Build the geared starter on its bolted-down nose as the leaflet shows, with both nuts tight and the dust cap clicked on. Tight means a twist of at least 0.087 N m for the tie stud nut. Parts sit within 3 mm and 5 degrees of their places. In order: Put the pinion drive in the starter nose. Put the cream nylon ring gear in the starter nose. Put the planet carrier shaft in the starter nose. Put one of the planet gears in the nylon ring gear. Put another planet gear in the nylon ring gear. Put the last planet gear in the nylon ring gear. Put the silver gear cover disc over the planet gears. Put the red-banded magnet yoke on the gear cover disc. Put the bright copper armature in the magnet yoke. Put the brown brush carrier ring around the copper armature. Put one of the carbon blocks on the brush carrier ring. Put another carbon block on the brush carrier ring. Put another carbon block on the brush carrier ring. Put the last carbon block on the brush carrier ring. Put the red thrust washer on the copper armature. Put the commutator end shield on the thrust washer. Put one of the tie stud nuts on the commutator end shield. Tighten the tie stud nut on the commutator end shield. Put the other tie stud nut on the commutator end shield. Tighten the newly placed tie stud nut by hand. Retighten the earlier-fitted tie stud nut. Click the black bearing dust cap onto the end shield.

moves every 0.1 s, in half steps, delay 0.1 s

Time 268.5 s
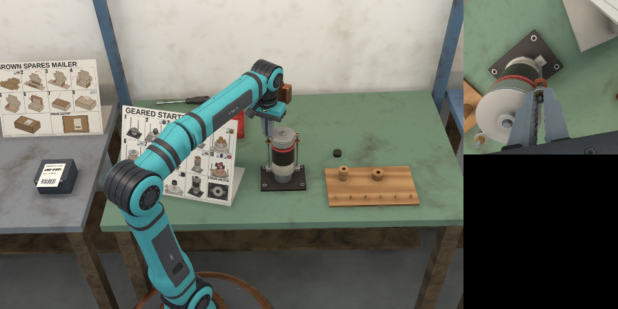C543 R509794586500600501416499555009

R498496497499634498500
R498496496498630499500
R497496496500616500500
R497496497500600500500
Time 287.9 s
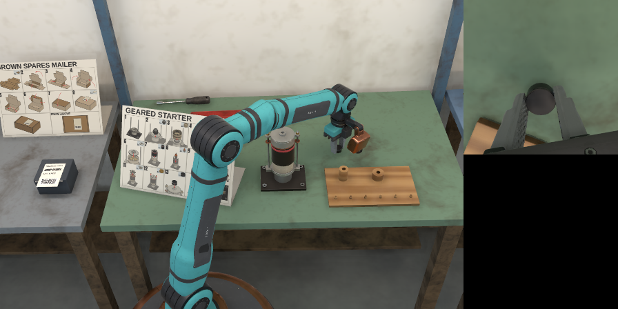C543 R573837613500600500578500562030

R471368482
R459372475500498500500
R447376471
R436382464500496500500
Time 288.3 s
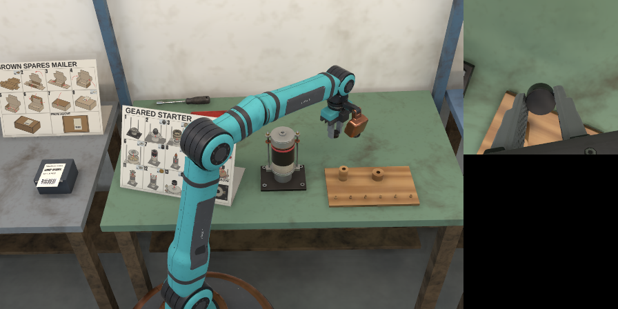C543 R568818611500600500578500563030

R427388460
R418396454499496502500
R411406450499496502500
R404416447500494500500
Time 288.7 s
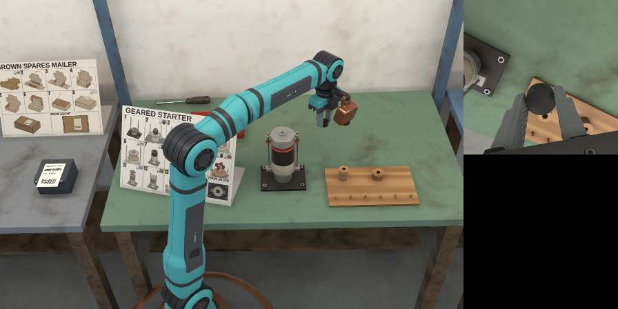C543 R556800605501600500577500564030

R400424442500494500500
R393432440502494501500
R389442438
R391460439499494501500
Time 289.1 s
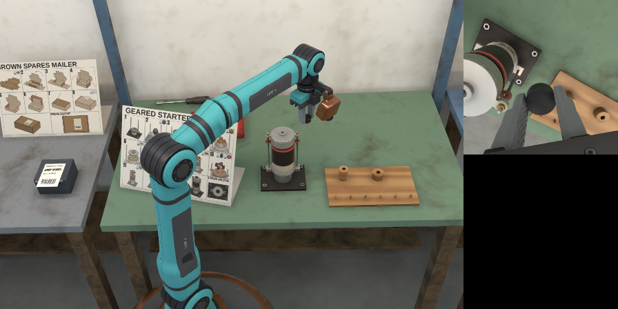C543 R537787594501600500575499567030

R396478442
R416500453499496501500
R445518468
R471526481501498501500
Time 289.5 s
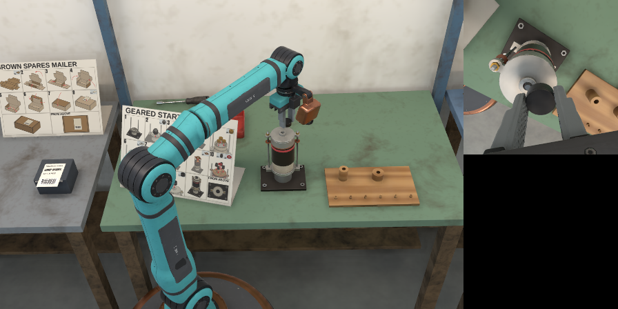C543 R523785587500600500573500568030

hold
hold
hold
hold
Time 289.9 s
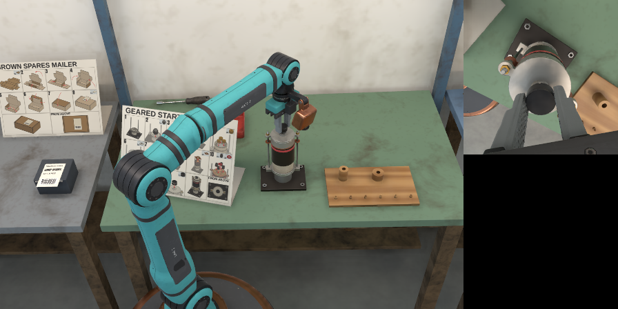C543 R521788586500600500573500569030

hold
R497502497
R498506496
R498510496
R500510497
R499512499
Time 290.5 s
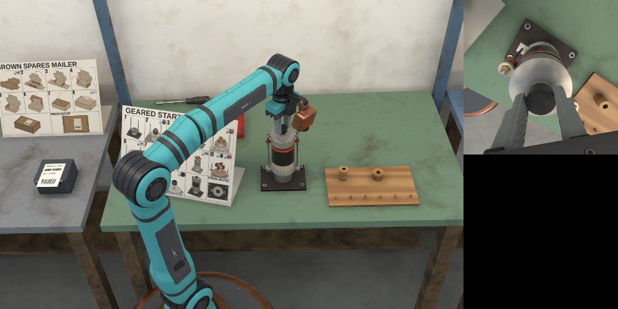C543 R521790585500600500573500569030

R499512499
R497514497
R498512496
hold
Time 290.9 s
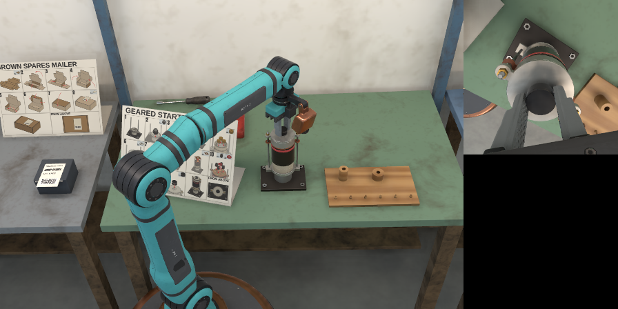C543 R521793585500600500573500569030

hold
hold
R499498499
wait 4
R500500497
R500504497
R500506497
R500508497
hold
hold
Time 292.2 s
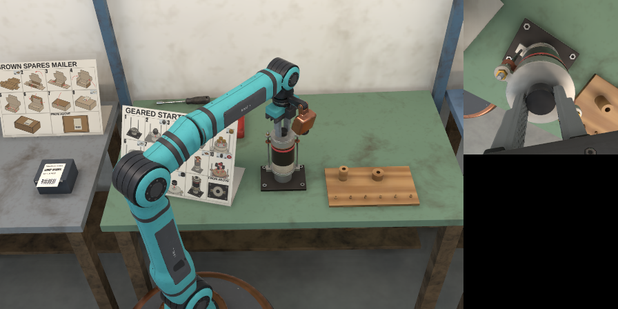C543 R521793585500600500573500569030

hold
R499500499
R499496499
R499494499
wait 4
R500498497
hold
hold
hold
R499498499500500500514
hold
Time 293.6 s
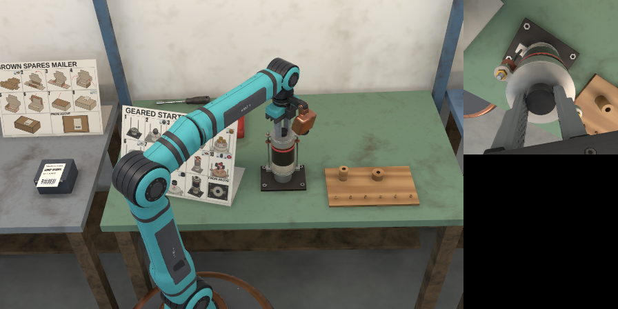C543 R521793585500600500573500569031

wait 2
R498496496
hold
R498484496
R498456496
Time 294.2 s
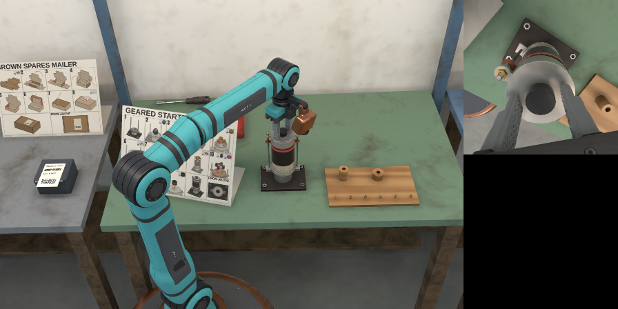C543 R521793585500600500573500569044

R500424489
R498400468
R497398448
R495418435
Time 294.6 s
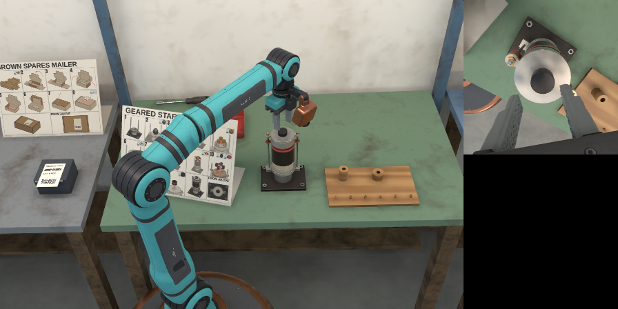C543 R521781583500600500573500569044

R496446441
R496470460
hold
hold
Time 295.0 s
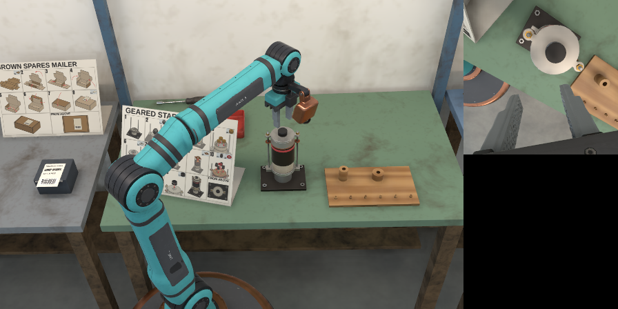C543 R521772575500600500573500569044

R501498496
hold
R500498497
hold
hold
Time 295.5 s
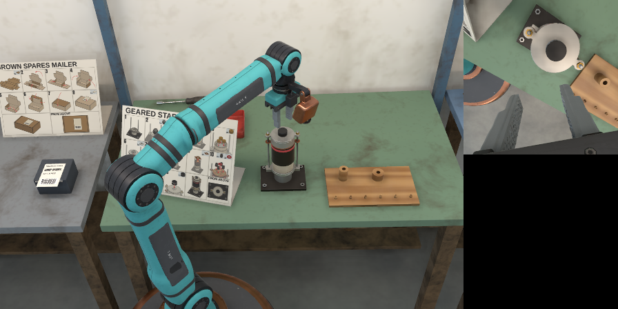C543 R521772574500600500573500569044

hold
hold
hold
hold
